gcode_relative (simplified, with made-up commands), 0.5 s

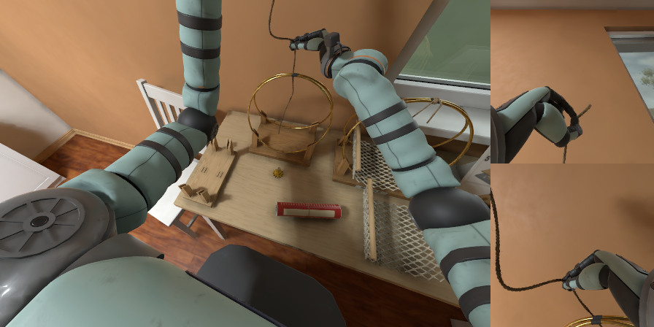R 647 129 1149, 18 95 -24, 96 -12 24, 0, tips 13 37 105, 19 43 106, 4 39 106. L 611 145 1395, 77 -61 -21, -48 -31 -82, 0, tips 15 -33 91, 16 -43 92, 5 -38 53. Base. Head 24 49. Camera 132 32 1353, 50 27 -83, 40 -91 -5

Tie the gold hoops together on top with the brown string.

T1 G91 G1 X-26.4 Y-4.1 Z-13.7 A-15.6 B-8.9 C10.6 S0.0
T2 G91 G1 X-60.2 Y38.2 Z-93.8 A8.8 B-1.5 C-15.7 S0.1
